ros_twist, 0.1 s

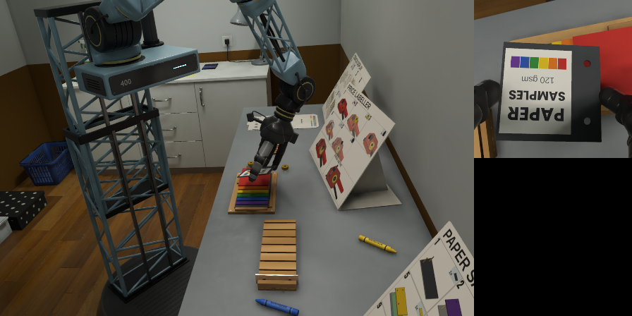R 493 163 112, -26 -37 -89, -45 86 -22, 99, tips 0 -65 176, 30 95 176, 0 58 178, -30 95 177. Camera 1268 -627 704, -67 60 -44, 70 71 -9

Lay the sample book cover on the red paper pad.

twist: {linear: {x: -0.146, y: 0.106, z: -0.068}, angular: {x: 0.00, y: 0.63, z: 0.46}}
gripper: {position: 0.084}
thumb: {thumb_x: 0.000, thumb_y: 0.000, thumb_z: 0.000}
index: {index_x: 0.000, index_y: 0.000, index_z: 0.000}
middle: {middle_x: 0.000, middle_y: 0.000, middle_z: 0.000}
ring: {ring_x: 0.000, ring_y: 0.000, ring_z: 0.000}
